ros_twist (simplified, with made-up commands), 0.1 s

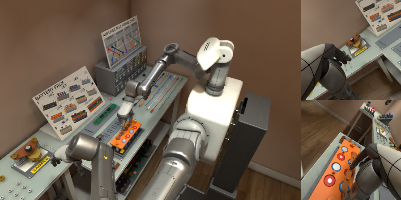R 482 -42 87, -7 0 -100, 6 100 0, 38, tips 12 13 134, 17 86 136, 7 48 70, -11 46 62. L 464 401 247, 0 0 -100, -100 0 0, 104, tips 9 10 133, 25 -112 135, 7 -113 135, -11 -113 131. Base. Camera -19 739 1013, 33 -71 -62, -89 -46 5

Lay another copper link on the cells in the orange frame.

right_twist: {linear: {x: -0.009, y: 0.058, z: 0.120}, angular: {x: 0.03, y: -0.02, z: 0.00}}
right_gripper: {position: 0.043}
right_thumb: {thumb_x: -0.006, thumb_y: -0.020, thumb_z: 0.000}
right_index: {index_x: -0.001, index_y: 0.033, index_z: 0.000}
right_middle: {middle_x: 0.000, middle_y: -0.006, middle_z: 0.030}
right_ring: {ring_x: 0.000, ring_y: -0.005, ring_z: 0.020}
left_twist: {linear: {x: 0.000, y: 0.000, z: 0.000}, angular: {x: 0.00, y: 0.00, z: 0.00}}
left_gripper: {position: 0.104}
left_thumb: {thumb_x: 0.000, thumb_y: 0.000, thumb_z: 0.000}
left_index: {index_x: 0.000, index_y: 0.000, index_z: 0.000}
left_middle: {middle_x: 0.000, middle_y: 0.000, middle_z: 0.000}
left_ring: {ring_x: 0.000, ring_y: 0.000, ring_z: 0.000}
cmd_vel: {linear: {x: 0.000, y: 0.000}, angular: {z: 0.00}}
